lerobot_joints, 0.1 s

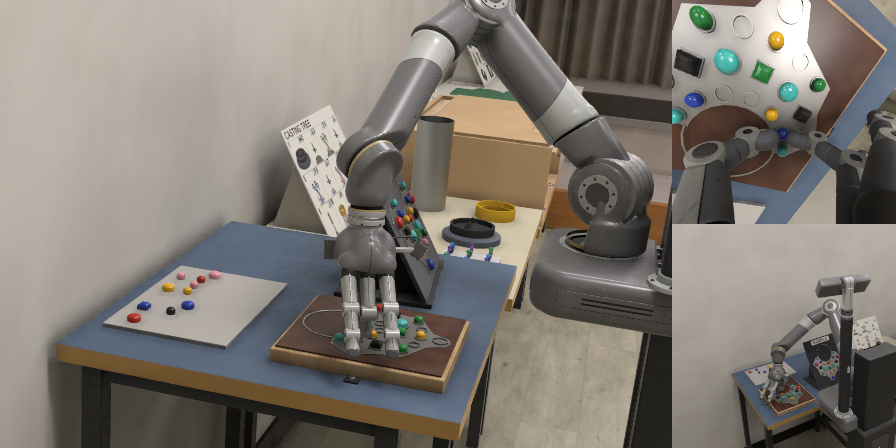R joints 19 42 66 121 -59 53 -56, 414 291 884, -6 13 -99, -41 90 14, 8, tips 0 -18 158, 30 111 167, 0 13 161, -30 113 166. Torso joints 721. Camera 74 1777 1525, 24 -93 -29, -96 -28 8
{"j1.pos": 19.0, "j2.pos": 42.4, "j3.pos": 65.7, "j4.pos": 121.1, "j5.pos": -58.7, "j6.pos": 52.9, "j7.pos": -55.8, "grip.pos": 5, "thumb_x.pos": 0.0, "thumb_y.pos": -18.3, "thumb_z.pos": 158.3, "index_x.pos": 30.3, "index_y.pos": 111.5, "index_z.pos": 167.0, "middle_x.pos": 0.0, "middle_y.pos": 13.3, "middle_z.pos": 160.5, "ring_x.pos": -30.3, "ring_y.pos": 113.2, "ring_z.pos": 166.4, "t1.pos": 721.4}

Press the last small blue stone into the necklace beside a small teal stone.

{"j1.pos": 18.9, "j2.pos": 42.5, "j3.pos": 65.6, "j4.pos": 121.0, "j5.pos": -58.8, "j6.pos": 52.8, "j7.pos": -55.7, "grip.pos": 0, "thumb_x.pos": 0.0, "thumb_y.pos": -15.7, "thumb_z.pos": 157.3, "index_x.pos": 30.3, "index_y.pos": 111.1, "index_z.pos": 167.2, "middle_x.pos": 0.0, "middle_y.pos": 8.2, "middle_z.pos": 158.0, "ring_x.pos": -30.3, "ring_y.pos": 113.7, "ring_z.pos": 166.1, "t1.pos": 721.3}
